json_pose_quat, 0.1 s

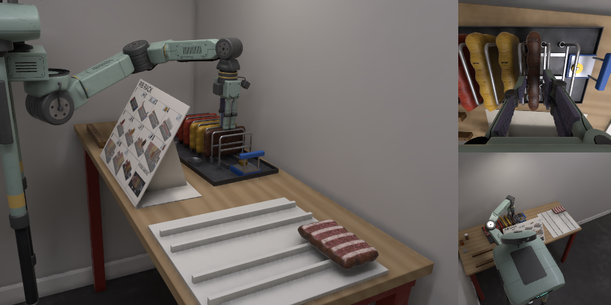R 762 -165 129, 0 0 -100, 11 -99 0, 30. Base. Camera 165 -1387 505, 42 84 -34, 90 -43 5
{"arm": {"position": [0.762, -0.165, 0.129], "rotation": [0.000, 0.998, 0.055, 0.000], "gripper": 0.030}, "base": [0.000, 0.000, 0.000]}

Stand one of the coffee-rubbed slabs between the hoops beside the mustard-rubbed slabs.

{"arm": {"position": [0.762, -0.166, 0.129], "rotation": [0.000, 0.999, 0.054, -0.001], "gripper": 0.035}}
